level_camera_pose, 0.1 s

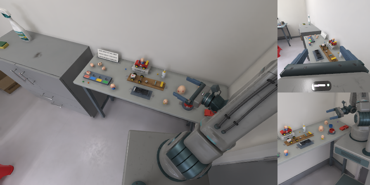R 228 531 381, -69 20 69, 69 -12 72, 110. Base. Camera 788, 0 84 54, 100 0 0
R557633345431520569569488572110 B500500500

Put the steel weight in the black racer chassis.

R556634346430522568568491573110
